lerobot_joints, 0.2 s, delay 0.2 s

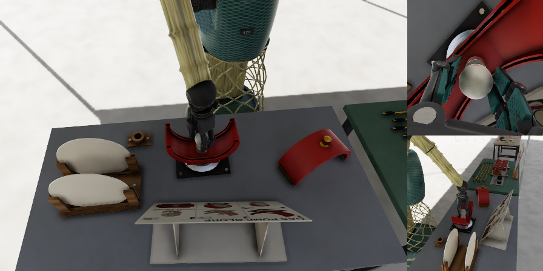R joints 147 15 6 114 -27 -36 82, 675 -264 119, 0 0 -100, 88 47 0, 55. Torso joints 528. Camera 1211 -341 913, -57 9 -82, 14 99 1
{"j1.pos": 146.9, "j2.pos": 14.7, "j3.pos": 5.9, "j4.pos": 114.0, "j5.pos": -27.2, "j6.pos": -36.3, "j7.pos": 81.6, "grip.pos": 49, "t1.pos": 528.1}

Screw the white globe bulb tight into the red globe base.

{"j1.pos": 144.9, "j2.pos": 25.2, "j3.pos": 14.2, "j4.pos": 114.0, "j5.pos": -44.6, "j6.pos": -42.8, "j7.pos": 46.7, "grip.pos": 49, "t1.pos": 528.5}
